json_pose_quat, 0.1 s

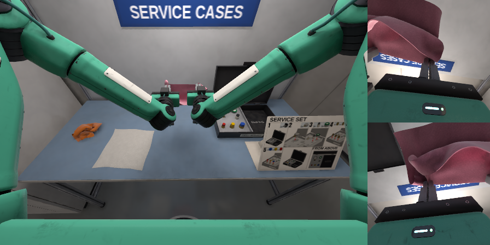R 662 -67 362, 100 1 -4, -1 100 0, 2. L 648 76 363, 100 2 -4, -2 100 0, 3. Base. Head 0 46. Camera 137 0 662, 69 0 -72, 0 -100 0
{"right": {"position": [0.662, -0.067, 0.362], "rotation": [0.692, -0.006, 0.722, 0.003], "gripper": 0.002}, "left": {"position": [0.648, 0.076, 0.363], "rotation": [0.692, -0.006, 0.722, 0.006], "gripper": 0.003}, "base": [0.000, 0.000, 0.000], "head": [0.002, 0.799]}

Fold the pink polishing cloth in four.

{"right": {"position": [0.661, -0.068, 0.361], "rotation": [0.692, -0.006, 0.722, 0.002], "gripper": 0.000}, "left": {"position": [0.648, 0.077, 0.363], "rotation": [0.692, -0.007, 0.722, 0.007], "gripper": 0.000}}
